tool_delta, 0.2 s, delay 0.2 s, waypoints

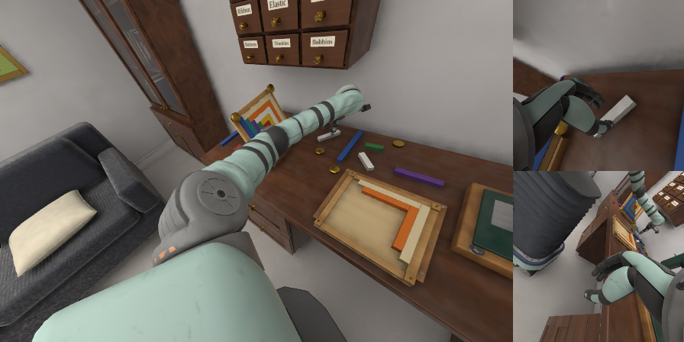R 413 444 -282, -1 100 0, -46 0 89, 26, tips 13 20 104, 20 59 105, 6 59 105. L 216 482 626, 0 100 0, 26 0 -97, 32, tips 13 -17 104, 20 -62 105, 6 -62 106. Base. Head 63 41. Camera 521, -16 72 67, 98 21 0

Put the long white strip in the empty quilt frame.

R500499500502500500499t499500500i500499500m500499500 L502502520500500500499t500500501i500500500m500500500 B500500500 E497500
